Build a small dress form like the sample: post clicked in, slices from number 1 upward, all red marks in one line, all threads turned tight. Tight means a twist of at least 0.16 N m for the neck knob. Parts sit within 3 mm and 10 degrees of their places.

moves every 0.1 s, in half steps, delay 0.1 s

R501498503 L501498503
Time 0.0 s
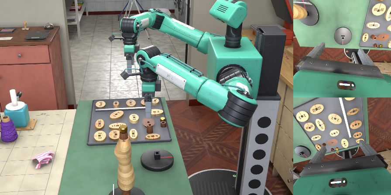C526 R479663656501600500505500600110e511621743 L500663549499600500506500600110e570632491

R501494503 L503494503
R503484503e499488497 L504484501e497484501
R504470501e498474499 L502470501e497470501
R504458501e499460497 L502456501e497456501
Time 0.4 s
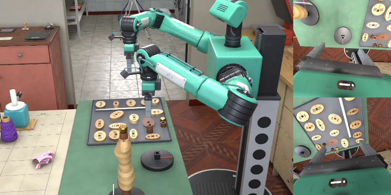C526 R479661656501600500505500600110e511620743 L500661549500600500506500600110e570631491

R503450503e499456497 L503448503e497452503
R501446503e499454496 L503444503e495452503
R501450503e499456497 L501450503e496454501
R502452501e499458497 L502452501e497452501
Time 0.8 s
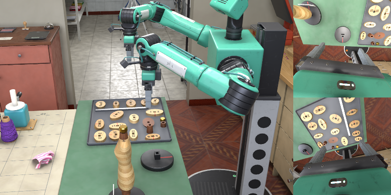C526 R479651656501600500505500600110e512611742 L500651550500600500506500600110e570621492

R504454501e499460497 L502454501e497454501
R504458501e499460497 L503456503e497456501
R503460503e498462499 L503460503e497458501
R501458503e498462499 L503458503e497458501
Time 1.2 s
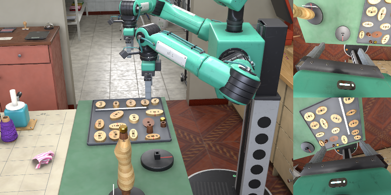C526 R479642656501600500505500600110e512601742 L500642549500600500506500600110e569612492

R501456503e499462497 L504456501e497456501
R504458501e499460497 L504456501e497456501
R504458501e499460497 L501456503e497456501
R503458503e499462497 L501458503e496458501
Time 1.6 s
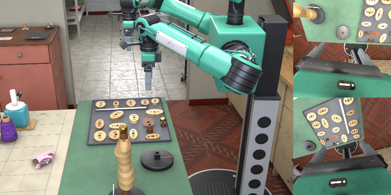C526 R479633656501600500505500600110e512593742 L500633549500600500506500600110e570604492

R501466503e496466499 L503466503e498460499
R503480503e496474501 L503478503e498470499
hold
R501498503
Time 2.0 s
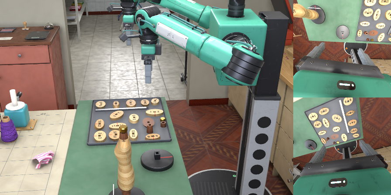C526 R479628656501600500505500600110e511585743 L500628549500600500506500600110e570596491

hold
hold
hold
B499502502
B496510509
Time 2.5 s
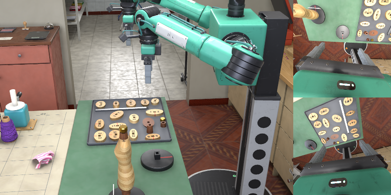C526 R479628656501600500505500600110e511585743 L500628549500600500506500600110e570596491

B490523519
B485536529
B480546538
B476553544
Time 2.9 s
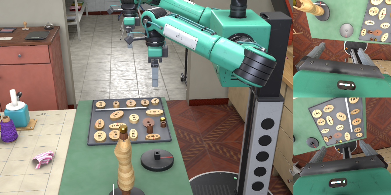C526 R481628643501600500500500600110e510585729 L508627537500600499501501600110e581596481

B473557548
B473558549
B474557549
B477552545
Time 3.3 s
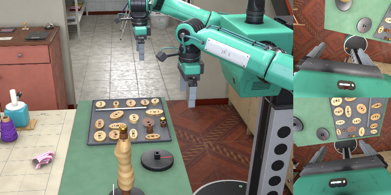C526 R494628599500600501487499599110e510585691 L534628499500600500488500599110e613596455

B480545538
B485535530
L499496509 B490523520
B496510509
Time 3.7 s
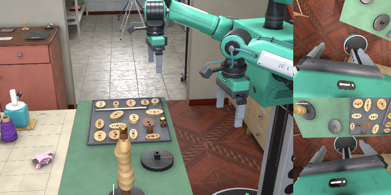C526 R508628566500600501476499597110e513585660 L560628471499600500476500597110e642596436

hold
hold
hold
R509496494
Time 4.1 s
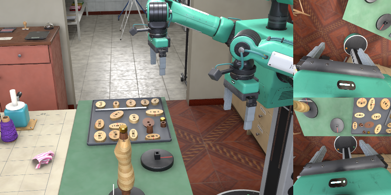C526 R509628564501600500474500597110e514585656 L562628469500600499475501597110e646595434

hold
hold
hold
hold
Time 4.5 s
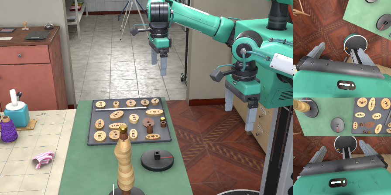C526 R510628562500600501474499597110e514585655 L563628468499600500475500597110e647596434

hold
hold
E492499
E468498
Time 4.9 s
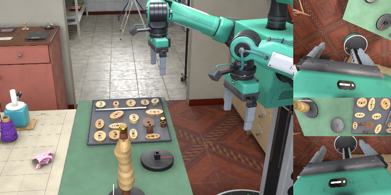C526 R509628563501600500474500597110e514585655 L563628468500600500475500597110e647596434

E435495
E403493
E384492
E382492
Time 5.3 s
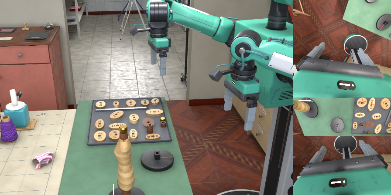C526 R509628563500600501474500597110e514585655 L563628468500600500475500597110e647596434

E399493
E432495
hold
hold
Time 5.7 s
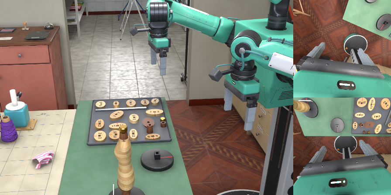C526 R509628563500600501474500597110e514585655 L563628468500600500475500597110e647596434

hold
hold
hold
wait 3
R504500502496500496500
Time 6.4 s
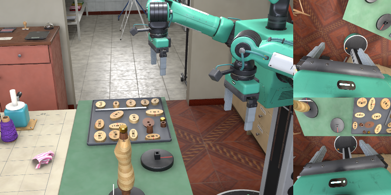C526 R509628563500600501474500597110e514585655 L563628468500600500475500597110e647596434

R508504499491502493500e499504510
R510506499487504487500e502500518
R514506497483504483500e500504524
R517506493476506478500e501506530
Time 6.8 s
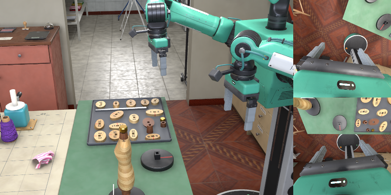C526 R511629562507600494476508597110e514585658 L563628468500600500475500597110e647596434

R519504490472510474500e501506538
R517500487465514471500e504506546
R515492485461518467500e504510552
R509484485457524463500e507512558
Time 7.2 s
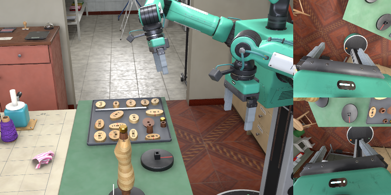C526 R514630559524593472488532594110e514586666 L563628468500600500475500597110e647596434

R499474484455530462500e509514561
R483464485450538460500e512516565
R465454491448546458500e514520569
R446450501448552458500e518520573
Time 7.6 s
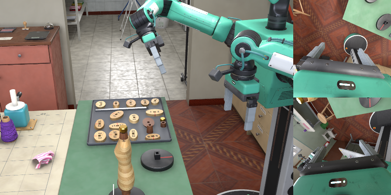C526 R512624555536569437522560577110e517588679 L563628468500600500475500597110e647596434

R421450513448560458500e522520572
R398452529452568458500e526522574
R378462550456574458500e530524576
R362478576460578459500e532526574
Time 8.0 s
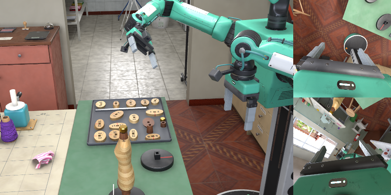C526 R494614559515533407567566534110e521592694 L563628468500600500475500597110e647596434

R352498601464584459500e536526571
R352520625472586458500e538528569
R362546646478586456500e540530565
R377568665484586455500e541524559
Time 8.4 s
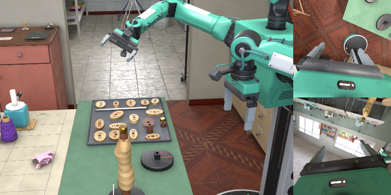C526 R463616580464514408586543473110e529597710 L563628468500600500475500597110e647596434

R402592675490582453500e543526557
R429606681496578452500e542524551
R457616676500574454500e540522545
R482618670504568453500e537522539
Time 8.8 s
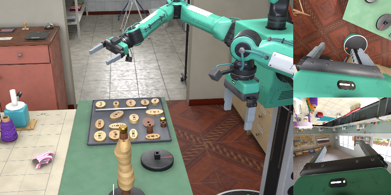C526 R444636617425529440565513425110e539602722 L563628469500600500475500597110e647596434

R507616656504560453500
R526610640506552455500
R538598619507544461500
R545586601507536465500
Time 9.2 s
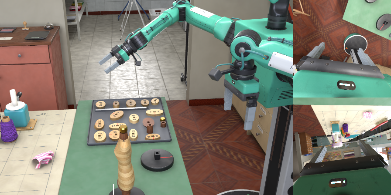C526 R446660648421556475531500405110e547607731 L563628469500600500475500597110e647596434

R545570581507530469500
R541554563506524473500
R534536541504516482500
R522522526503510488500
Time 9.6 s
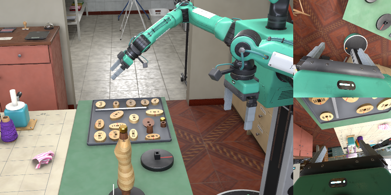C526 R455674664431572492511500401110e553609735 L563628469500600500475500597110e647596434

R511508511
hold
R502498500
hold
R502498500
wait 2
R504496500
hold
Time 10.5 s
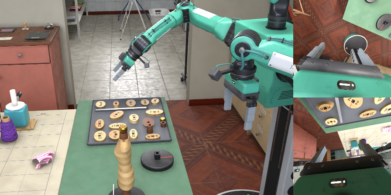C526 R456676667433574495508500400110e554610736 L563628469500600500475500597110e647596434

hold
hold
R508528501498500500460e496520498
R514564501498500500460
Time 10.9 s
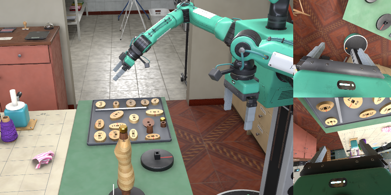C526 R457676666433574495508500400109e554610736 L563628469500600500475500597110e647596434

R522596502500500500460
R524610502500500500460
R522618504500500500460
R518614502500500500477
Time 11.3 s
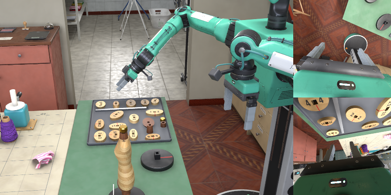C526 R461697667434575495508500400039e552616735 L563628469500600500475500597110e647596434

R512594501
R508566499e485534487
R504534502e494524495
Re496508496
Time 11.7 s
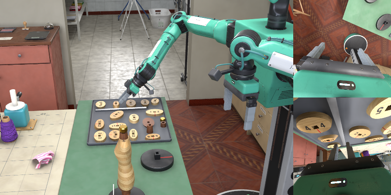C526 R463715667434575495508500400026e548623732 L563628468500600500475500597110e647596434

hold
hold
R496518494500498500500
R493538489
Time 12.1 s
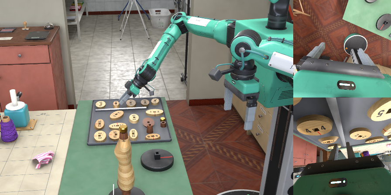C526 R463715667433574495508500400026e548624732 L563628469500600500475500597110e647596434

R495548490
R498540498
R502522502
hold
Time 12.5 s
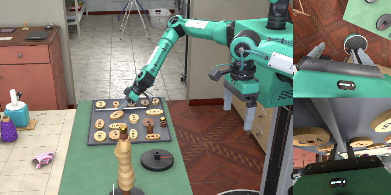C526 R461725665434575494508500400026e544628729 L563628468500600500475500597110e647596434

R502498500
hold
hold
hold
R502498500500500500474
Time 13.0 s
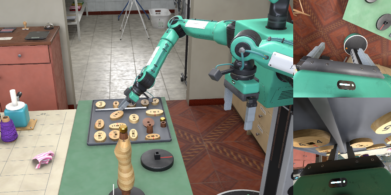C526 R461725665434575494508500400026e543628729 L563628468500600500475500597110e647596434

hold
hold
hold
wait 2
R500468500
